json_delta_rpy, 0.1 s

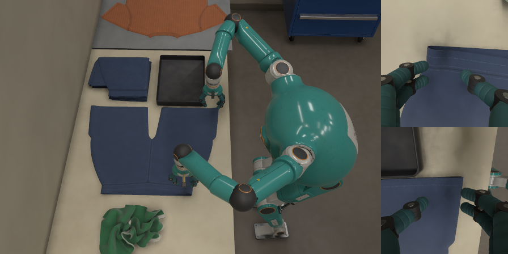R 394 -196 63, -1 -1 -100, -100 0 1, 45, tips 0 -32 146, 12 31 147, -12 31 147. L 521 229 68, -1 0 -100, 100 -1 -1, 44, tips 0 31 146, 12 -30 147, -12 -30 147. Base. Camera 491 1074 1651, 0 -58 -81, -100 0 0

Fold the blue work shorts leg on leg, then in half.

{"right": {"position": {"x": 1.0, "y": 0.2, "z": -4.1}}, "left": {"position": {"x": 1.0, "y": 0.8, "z": -6.1}, "grip": 0.36}}
